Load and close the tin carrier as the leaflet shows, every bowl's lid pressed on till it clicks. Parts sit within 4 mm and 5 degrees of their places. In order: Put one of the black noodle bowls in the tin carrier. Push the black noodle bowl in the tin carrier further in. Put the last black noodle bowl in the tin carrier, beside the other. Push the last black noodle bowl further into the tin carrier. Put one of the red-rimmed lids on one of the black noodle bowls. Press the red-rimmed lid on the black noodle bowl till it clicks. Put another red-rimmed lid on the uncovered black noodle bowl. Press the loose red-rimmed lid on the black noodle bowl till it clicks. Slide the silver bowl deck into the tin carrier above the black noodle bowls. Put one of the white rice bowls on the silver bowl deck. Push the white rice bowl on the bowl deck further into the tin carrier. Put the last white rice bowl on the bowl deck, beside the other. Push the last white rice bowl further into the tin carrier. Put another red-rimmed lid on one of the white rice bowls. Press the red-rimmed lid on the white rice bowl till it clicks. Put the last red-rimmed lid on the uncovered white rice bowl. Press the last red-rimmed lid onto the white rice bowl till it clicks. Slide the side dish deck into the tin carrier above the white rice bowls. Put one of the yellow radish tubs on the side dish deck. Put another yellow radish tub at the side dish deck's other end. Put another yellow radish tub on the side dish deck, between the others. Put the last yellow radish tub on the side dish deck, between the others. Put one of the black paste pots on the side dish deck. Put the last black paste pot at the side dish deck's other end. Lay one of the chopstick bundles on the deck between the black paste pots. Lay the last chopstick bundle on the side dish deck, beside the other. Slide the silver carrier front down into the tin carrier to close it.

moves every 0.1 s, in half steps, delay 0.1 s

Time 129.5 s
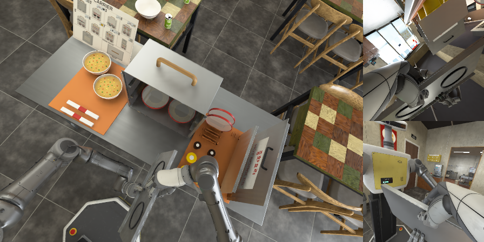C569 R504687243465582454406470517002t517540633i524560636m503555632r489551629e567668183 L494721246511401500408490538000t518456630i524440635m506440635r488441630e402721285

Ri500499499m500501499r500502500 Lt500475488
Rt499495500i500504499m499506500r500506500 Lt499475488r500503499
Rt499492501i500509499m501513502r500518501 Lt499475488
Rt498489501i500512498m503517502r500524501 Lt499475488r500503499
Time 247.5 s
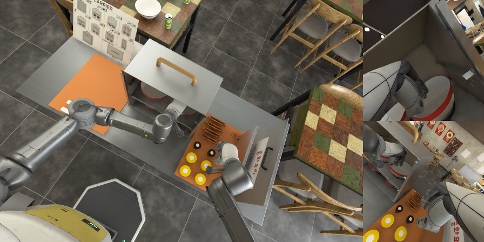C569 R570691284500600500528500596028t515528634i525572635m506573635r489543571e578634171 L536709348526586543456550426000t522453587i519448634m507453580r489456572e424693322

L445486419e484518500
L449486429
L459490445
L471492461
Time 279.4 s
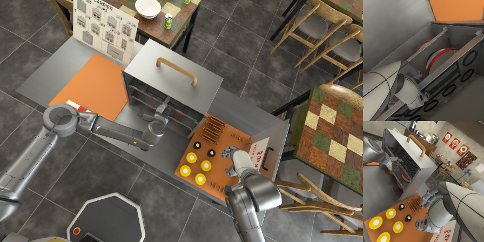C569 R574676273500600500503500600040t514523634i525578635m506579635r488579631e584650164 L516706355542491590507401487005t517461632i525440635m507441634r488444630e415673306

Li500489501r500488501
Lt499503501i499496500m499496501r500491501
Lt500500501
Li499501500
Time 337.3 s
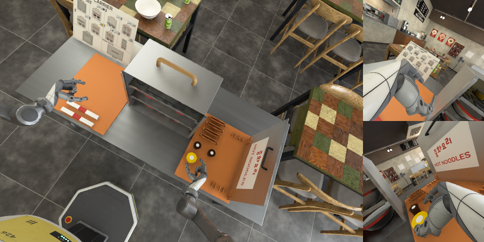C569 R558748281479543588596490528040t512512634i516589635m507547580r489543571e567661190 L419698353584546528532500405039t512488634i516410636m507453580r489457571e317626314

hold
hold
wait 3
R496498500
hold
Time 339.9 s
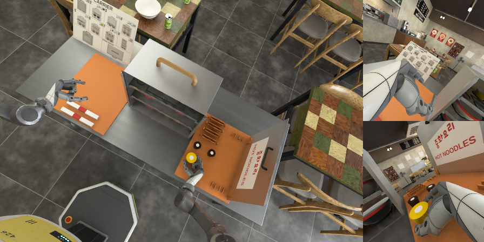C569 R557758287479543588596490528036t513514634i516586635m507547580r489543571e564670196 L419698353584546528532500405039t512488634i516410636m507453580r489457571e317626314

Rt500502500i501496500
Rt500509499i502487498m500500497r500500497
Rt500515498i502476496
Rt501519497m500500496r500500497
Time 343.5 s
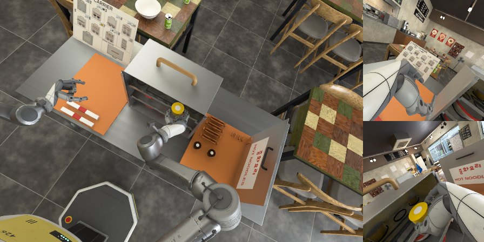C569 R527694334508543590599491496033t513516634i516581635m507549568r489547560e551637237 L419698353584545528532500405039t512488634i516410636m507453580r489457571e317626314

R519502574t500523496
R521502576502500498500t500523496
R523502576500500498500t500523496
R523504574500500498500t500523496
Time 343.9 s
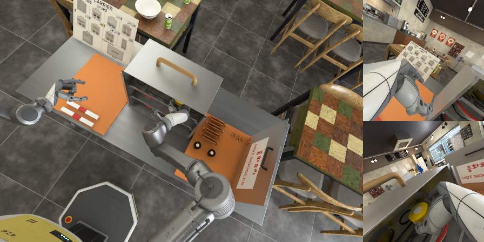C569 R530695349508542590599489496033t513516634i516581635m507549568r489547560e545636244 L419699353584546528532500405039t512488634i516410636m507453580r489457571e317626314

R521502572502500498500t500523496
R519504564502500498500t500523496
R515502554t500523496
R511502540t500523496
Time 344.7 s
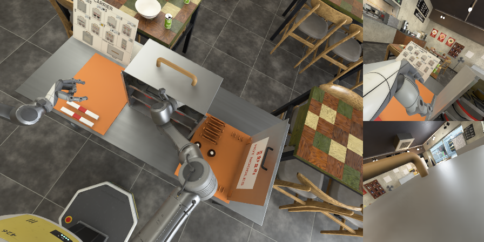C569 R537697372509541591599488496033t513516634i516581635m507549568r489547560e535643255 L419698353584545528532500405039t512488634i516410636m507453580r489457571e317626314

R502506500t500523496
Rt500523496
Rt500523496
Rt500523496
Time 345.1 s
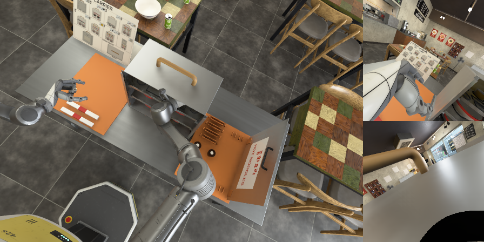C569 R537699373509541591599488496033t513516634i516581635m507549568r489547560e535644256 L419698353584545528532500405039t512488634i516410636m507453580r489457571e317626314

Rt500523496
Rt500512498i502489498
Rt500501500i500499500
Rt500499500i500501500
hold
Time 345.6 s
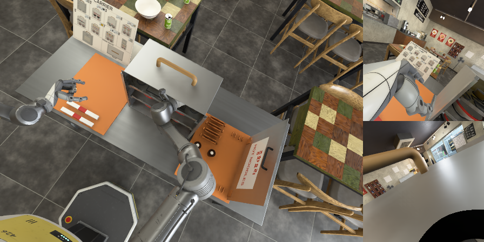C569 R537699373509541591599488496034t513515634i516582635m507549568r489547560e535644256 L419698353584545528532500405039t512488634i516410636m507453580r489457571e317626314

Rt500499500i500501500
hold
Rt500498500i500502500
R502498498
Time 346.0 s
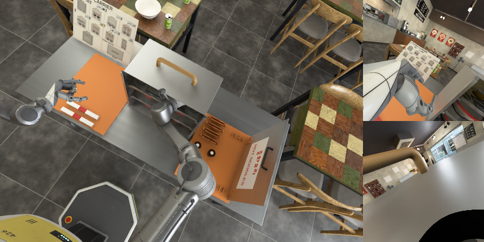C569 R537699373509541591599488496037t512513634i516584635m507549568r489547560e535644256 L419698353584545528532500405039t512488634i516410636m507453580r489457571e317626314

R500496492t500499500
R498496484t500501500i500501500m500499505r500498504
R493492472t500502500i500501500m500499506r500497507
R491490456m500500506r500497507
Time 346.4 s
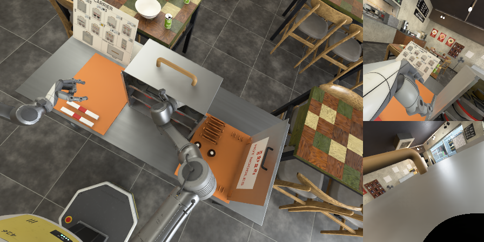C569 R537699372509541591599488496039t512512634i516586635m507548569r489546561e535644255 L419699353584545528532500405039t512488634i516410636m507453580r489457571e317626314

R487490440t500502500m500500506r500499506
R483492424m500500506r500500504
R480490410m500499505r500500503
R476488398
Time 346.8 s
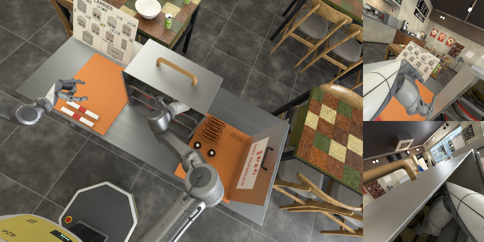C569 R534697361509541591599488496036t513514634i516586635m507548577r489544569e541640250 L419698353584545528532500405039t512488634i516410636m507453580r489457571e317626314

R478488392500498500500
R482492392
R492504396498498500500
R504520400498496502500
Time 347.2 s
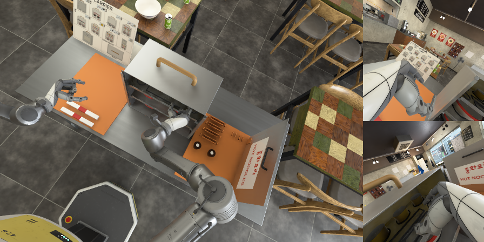C569 R529695340508541591599488496036t513515634i516586635m507547580r489544571e549636240 L419698353584545528532500405039t512488634i516410636m507453580r489457571e317626314

R520538404496494502500
R534552407494492504500
R546560415494490504500
R557564425494490504500
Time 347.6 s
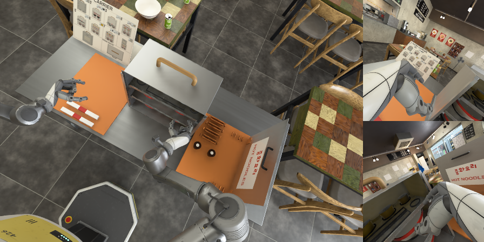C569 R533702320505544590599489500036t513515634i516586635m507547580r489544571e557637227 L419698353584545528532500405039t512488634i516410636m507453580r489457571e317626314

R567564439494490504500
R575564451494490504500
R581566461494490504500e517510448
R587566464494490504500
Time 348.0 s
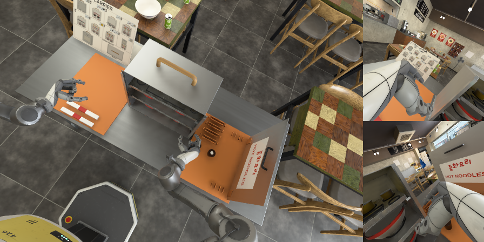C569 R546715308497547588599492508036t513515634i516586635m507547580r489544571e563640212 L419698353584545528532500405039t512488634i516410636m507453580r489457571e317626314

R589564466494490504500
R589564464492492504500e513524450
R589560462492492504500e511534450
R589558458494492504500
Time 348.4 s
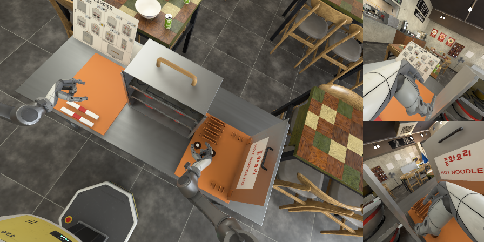C569 R563729301490551585599495515036t513515634i516586635m507547580r489544571e566644202 L419698353584546528532500405039t512488634i516410636m507453580r489457571e317626314

R587556458494492504500
R581554463494492504500
R567544469494494502500
R550530475496496500500
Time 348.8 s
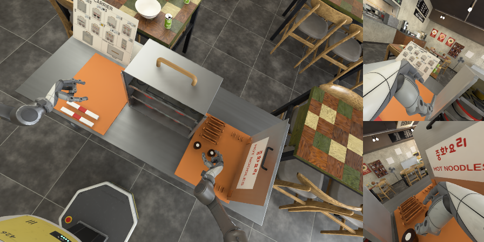C569 R581742293483554583598499521036t513515634i516586635m507547580r489544571e567650194 L419698353584546528532500405039t512488634i516410636m507453580r489457571e317626315

R530516485498498500500
R514506492
hold
R498498498500500500500
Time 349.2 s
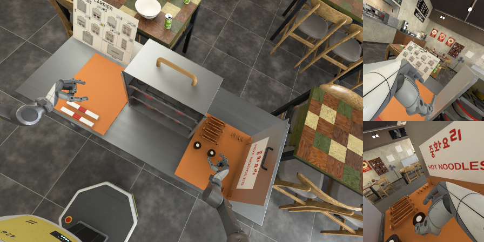C569 R589747290481555581597500523036t513515634i516586635m507547580r489544571e567653192 L419698353584546528532500405039t512488634i516410636m507453580r489457571e317626315

hold
hold
hold
R498506504t500501500i500499500
R496516508t500503500i501495500
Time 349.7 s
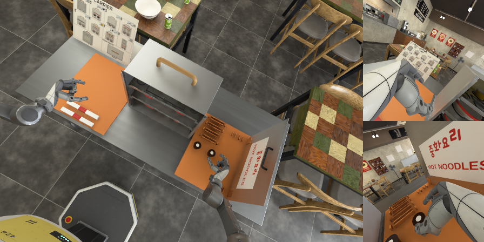C569 R589747290481555581597500523036t513515634i516586635m507547580r489544571e567653192 L419698353584546528532500405039t512488634i516410636m507453580r489457571e317626315

R494528514t500499500i500499500
R494534516t500501500i500498500
R494534518i500502500
R494530516t500501500
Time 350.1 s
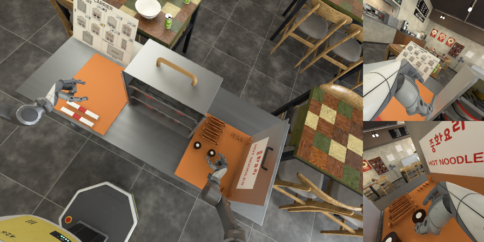C569 R588752293481555581597500523034t513516634i516584635m507547580r489544571e566658196 L419698353584546528532500405039t512488634i516410636m507453580r489457571e317626315

R494520514500500500500
R496512508
hold
R498500500
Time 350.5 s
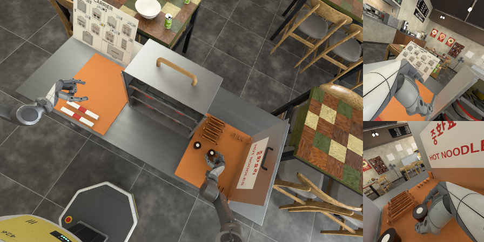C569 R587757296480555581597500523034t513516634i516585635m507547580r489544571e565663199 L419698353584546528532500405039t512488634i516410636m507453580r489457571e317626315

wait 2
Rt500501500i500498500
Rt501505500i500495500
Rt501508500i500492500
Rt502510500i500490500
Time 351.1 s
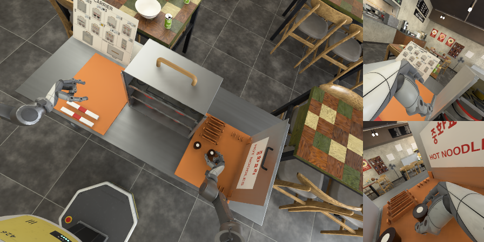C569 R587758296481555581597500523031t513518634i516583635m507547580r489544571e565663200 L419698353584546528532500405039t512488634i516410636m507453580r489457571e317626315

Rt502510500i500490500
Rt500504499i501495499
Rt501511497i502488497m500500497r500500497
Rt501519494i503480494
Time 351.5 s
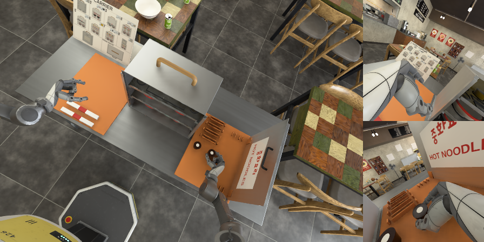C569 R587758296481555581597500523023t514523635i516578636m507547580r489544571e565663200 L419698353584546528532500405039t512488634i516410636m507453580r489457571e317626315

Rt501520495i502481495m500500496r500500497
Rt502522494i502479494m500500497r500500497
Rt502522495m500500497r500500497
R498496498t502522495m500500497r500500497
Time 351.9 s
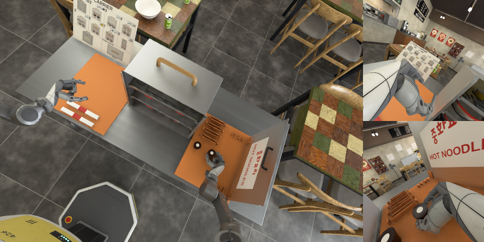C569 R587758296481555581597500523021t514524634i517576635m507547576r489544567e565663200 L419698353584546528532500405039t512488634i516410636m507453580r489457571e317626315

R498492498t502522495m500500497r500501497
R498480498t502522495m500500497r500501497e502484502
R498464498t502522495m500500497r500501497e504470500
R490448502t502522495m500500497r500501498
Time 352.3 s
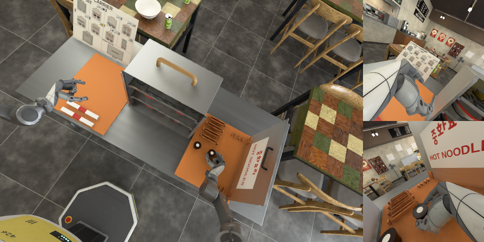C569 R587756296481555581597500523021t514524634i516576635m507547572r489544563e565661199 L419698353584546528532500405039t512488634i516410636m507453580r489457571e317626315

R476438506t502522495m500501498r500501498
R452438515t501522495m500501498r500501499
R428444521500500500500t501522495m500501499r500501499
R412450526500502500500t501522494m500501499
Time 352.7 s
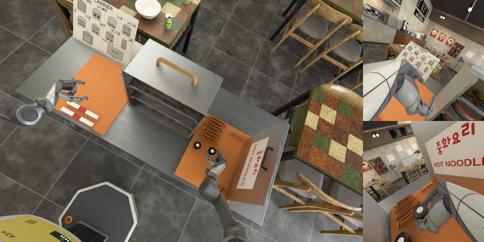C569 R582745297481555581597500523022t514524634i516576635m507548569r489546560e567652197 L419698353584546528532500405039t512488634i516410636m507453580r489457571e317626315

R405454530t501522494
R401454532500502500500t501522494e493476542
R401454532t501522495e491478548 Le500504500
R405454534502502500500t501522495e489482550
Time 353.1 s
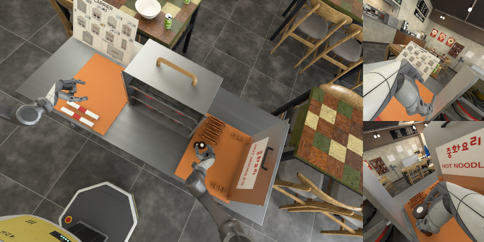C569 R564736303482556581598500521022t514524634i516576635m507549568r489546560e566646202 L419698353584546528532500405039t512488634i516410636m507453580r489457571e317626315

R405456536500502500500t501522495
R407452540500502500500t501522494
R407452542502502500500t501522494
R409452546502504500500t501522494
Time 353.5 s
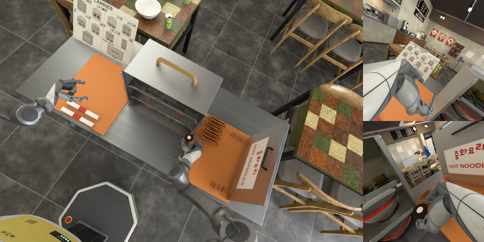C569 R544726310484556581598500520022t514524634i516576635m507549568r489546560e563642213 L419698353584546528532500405039t512488634i516410636m507453580r489457571e317626315

R409454546500504500500t501522494
R409452546500504500500t501522494
R409452544t501522495
R409452546500502500500t501522495
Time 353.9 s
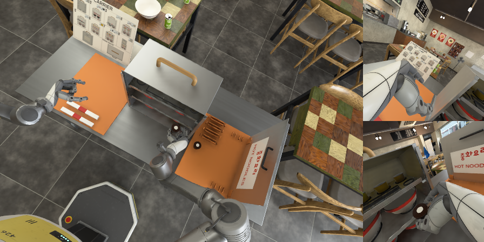C569 R526717320486556582599500517022t514524634i516576635m507549568r489546560e557640227 L419698353584546528532500405039t512488634i516410636m507453580r489457571e317626315

R411454546500504500500t501522494
R413452550t501522494
R413454550502504500500t501522494
R413454552t500522494e433476573
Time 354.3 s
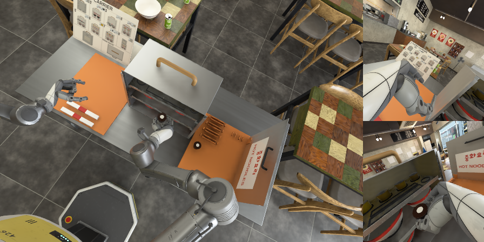C569 R507707330487556582599500515022t514524634i516576635m507549568r489546560e547637242 L419698353584546528532500405039t512488634i516410636m507453580r489457571e317626315

R413454550500502500500t500522494e417454576
R415452550500504500500t500522494e417452568
R421456545t500522494
R439464537t500522494
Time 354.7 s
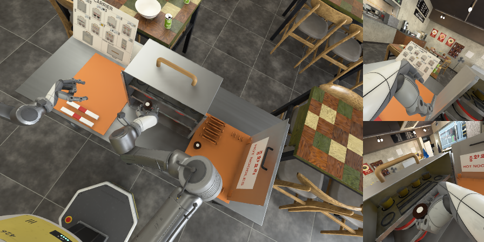C569 R489698341489555583599500513022t514524634i516576635m507549568r489546560e532629257 L419699353584545528532500405039t512488634i516410636m507453580r489457571e317626314

R458474525500502500500t500522494
R478486510t500522494e474492516
R490492502t500522494e480486510
Rt500522494
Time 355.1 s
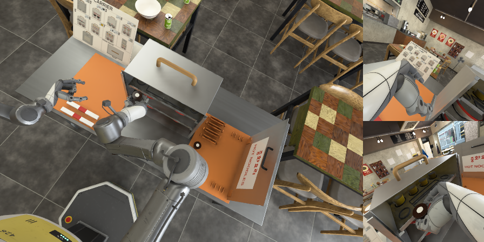C569 R479693347491556583599500511022t514524634i516576635m507549568r489546560e523626263 L419698353584545528532500405039t512488634i516410636m507453580r489457571e317626314

Rt500522494
Rt500522494
Rt500522494
Rt500522494
Rt500522494
R502498496t500522494
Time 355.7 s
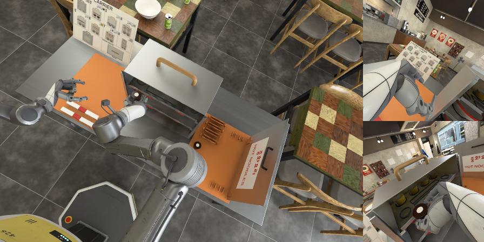C569 R479693348491555583599500511022t514524634i516576635m507549568r489546560e521625263 L419698353584545528532500405039t512488634i516410636m507453580r489457571e317626314

R504498496t500522494
Rt500522494
Rt500522494
Rt500522494
R500498496t499522494
R502500506t499522494
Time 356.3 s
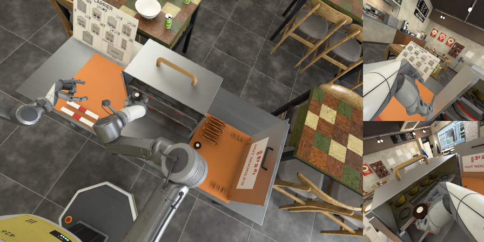C569 R479693347491555583599500511022t514524634i516576635m507549568r489546560e522625263 L419698353584545528532500405039t512488634i516410636m507453580r489457571e317626314

R504502524t499522494
R507506548t499522494
R511508568502500500500t499522494
R511508576t499522494e456502525
